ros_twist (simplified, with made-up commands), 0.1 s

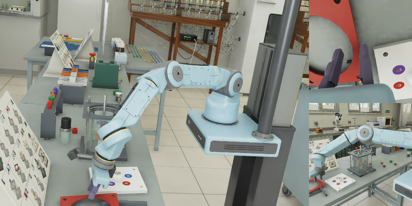R 624 469 819, 29 -3 -96, 6 -100 5, 31. Base. Camera 664 1474 1421, -19 -94 -29, -98 16 12

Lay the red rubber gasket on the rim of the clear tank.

twist: {linear: {x: 0.006, y: 0.013, z: -0.035}, angular: {x: 0.00, y: 0.00, z: 0.00}}
gripper: {position: 0.031}
cmd_vel: {linear: {x: 0.000, y: 0.000}, angular: {z: 0.00}}
